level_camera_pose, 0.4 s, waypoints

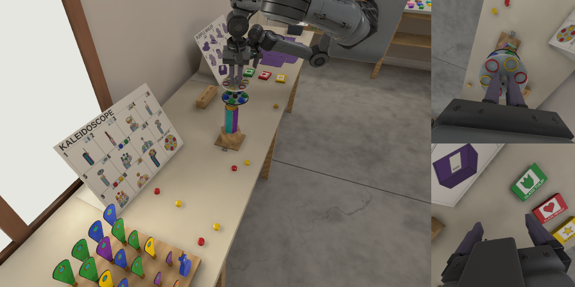R 178 685 1403, -11 98 15, 84 1 55, 94. L 74 493 916, 2 100 4, -99 2 16, 18. Base. Camera 778, 0 67 74, 100 1 0
R545671601489598515584501555094 L519623479502600504401502516018 B500500500

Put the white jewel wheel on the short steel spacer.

L518626479502600505401501516000
